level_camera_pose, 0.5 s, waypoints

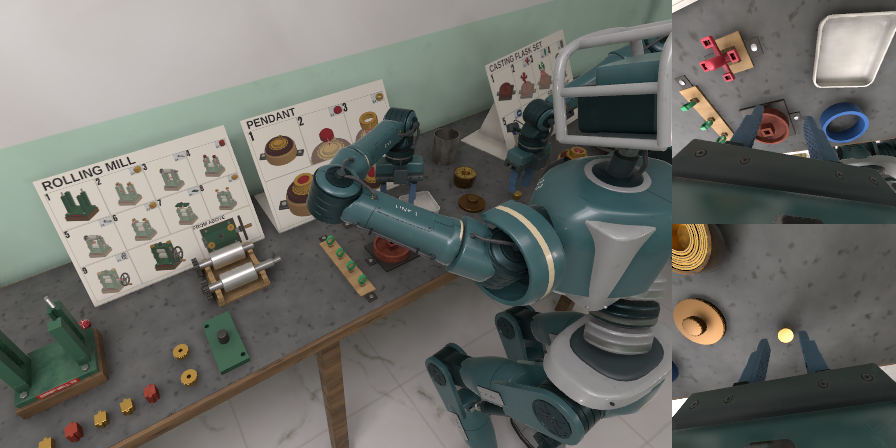R 458 704 911, -1 100 0, 87 0 49, 41. L 115 663 803, -1 98 -18, 100 1 0, 56. Base. Camera 748, -4 67 74, 100 6 0
R615676478499600500587500549041 L529666451499598482600501500056 B500500500

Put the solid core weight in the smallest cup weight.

R615681478500600501587500549041
